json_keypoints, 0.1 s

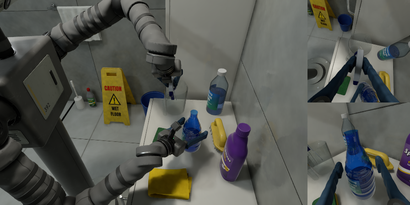R 627 -28 113, 68 69 -26, 71 -70 0, 95. L 548 106 248, 16 56 -81, 99 -13 11, 14. Camera 498 -550 711, -3 76 -65, 100 0 -5
{"right": {"points": [545.5, -109.8, 144.2, 586.4, 13.0, 113.2, 668.0, -68.0, 113.5]}, "left": {"points": [528.9, 39.6, 345.3, 565.2, 104.3, 249.4, 531.4, 108.6, 245.6]}}

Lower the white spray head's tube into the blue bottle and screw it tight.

{"right": {"points": [545.4, -109.4, 144.4, 586.4, 13.3, 113.3, 668.0, -67.8, 113.6]}, "left": {"points": [522.2, 63.0, 411.3, 551.9, 117.2, 307.9, 531.9, 117.8, 304.5]}}
